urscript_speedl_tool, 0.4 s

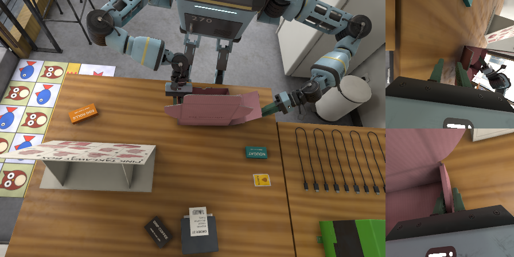R 2 851 471, 1 77 -63, -100 -1 -3, 16. L 387 844 475, -78 60 -18, -61 -79 -1, 30. Base. Camera 889, 7 91 41, 100 -8 0

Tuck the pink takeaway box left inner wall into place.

speedl(in_tool([0.000, 0.000, 0.000, 0.00, 0.00, 0.00]), a=5) # right
rq_move(217) # right
speedl(in_tool([0.026, 0.180, -0.054, 0.44, 0.00, 0.14]), a=5) # left
rq_move(163) # left
set_base([0.000, 0.000, 0.000])
